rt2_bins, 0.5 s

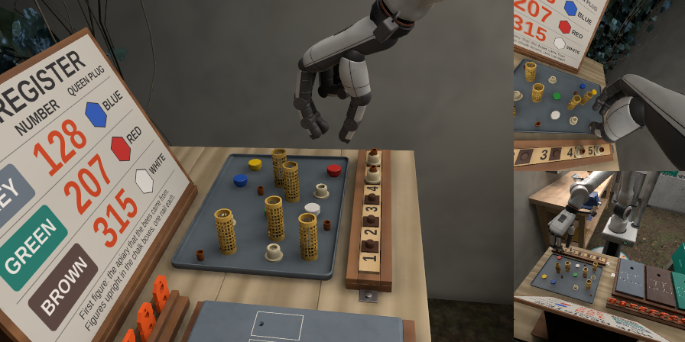R 605 -234 119, 4 -1 -100, 94 -34 4, 27, tips 21 42 177, 34 91 178, 9 91 178, -14 57 94, -31 55 84. Camera 479 542 498, 28 -82 -50, -96 -27 -9

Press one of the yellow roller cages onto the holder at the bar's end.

0 194 130 126 127 132 171 203 128 128 128 128 128 128 128 128 128 128 128 128 128 128 128
